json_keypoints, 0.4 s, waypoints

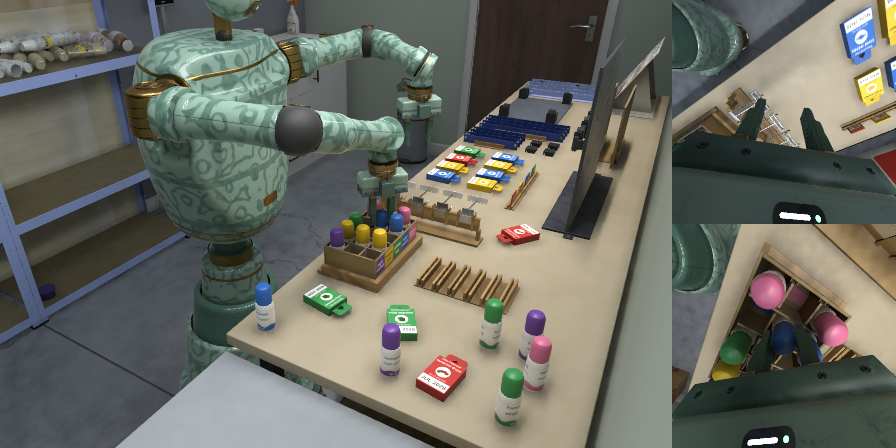R 429 60 92, 0 1 -100, 76 65 1, 31. L 409 359 190, 0 2 -100, 76 65 2, 50. Base. Camera 858 -1004 697, -41 78 -48, 89 45 -2
{"right": {"points": [428.8, 58.9, 212.0, 409.3, 43.9, 91.8, 447.9, 76.7, 92.2]}, "left": {"points": [408.9, 356.9, 309.7, 435.8, 382.1, 190.3, 383.1, 336.6, 189.1]}, "base": [0.0, 0.0, 0.000]}

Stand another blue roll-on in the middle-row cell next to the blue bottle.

{"right": {"points": [429.2, 58.3, 211.4, 404.8, 39.2, 91.2, 453.1, 80.2, 91.6]}, "left": {"points": [409.1, 357.0, 309.6, 436.1, 382.2, 190.2, 383.3, 336.7, 189.0]}}
